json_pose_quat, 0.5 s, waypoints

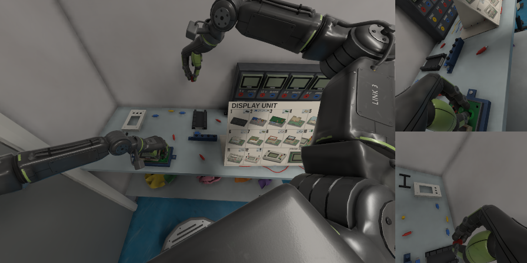R 542 -221 343, 0 1 -100, 92 38 1, 4, tips 15 37 125, 24 53 125, 6 57 126, -10 43 56, -22 42 51. L 449 -18 47, 2 -4 -100, -25 97 -4, 3, tips 14 -37 124, 23 -53 125, 5 -58 125, -10 -43 56, -22 -42 51. Base. Head -25 49. Camera 94 -34 594, 59 -27 -76, -42 -91 0
{"right": {"position": [0.542, -0.221, 0.343], "rotation": [0.003, -0.555, -0.832, -0.006], "gripper": 0.004, "thumb": [0.015, 0.037, 0.125], "index": [0.024, 0.053, 0.125], "middle": [0.006, 0.057, 0.126], "ring": [-0.010, 0.043, 0.056], "little": [-0.022, 0.042, 0.051]}, "left": {"position": [0.449, -0.018, 0.047], "rotation": [0.007, -0.126, 0.992, -0.020], "gripper": 0.003, "thumb": [0.014, -0.037, 0.124], "index": [0.023, -0.053, 0.125], "middle": [0.005, -0.058, 0.125], "ring": [-0.010, -0.043, 0.056], "little": [-0.022, -0.042, 0.051]}, "base": [0.000, 0.000, 0.000], "head": [-0.436, 0.864]}

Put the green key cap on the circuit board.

{"right": {"position": [0.542, -0.221, 0.344], "gripper": 0.000, "thumb": [0.014, 0.048, 0.121], "index": [0.023, 0.053, 0.125], "middle": [0.006, 0.047, 0.121], "ring": [-0.011, 0.042, 0.056], "little": [-0.021, 0.041, 0.052]}, "left": {"position": [0.445, -0.016, 0.045], "rotation": [0.008, -0.130, 0.991, -0.020], "gripper": 0.000, "thumb": [0.014, -0.046, 0.121], "index": [0.023, -0.051, 0.125], "middle": [0.005, -0.050, 0.121], "ring": [-0.011, -0.042, 0.057], "little": [-0.022, -0.042, 0.052]}, "head": [-0.434, 0.863]}
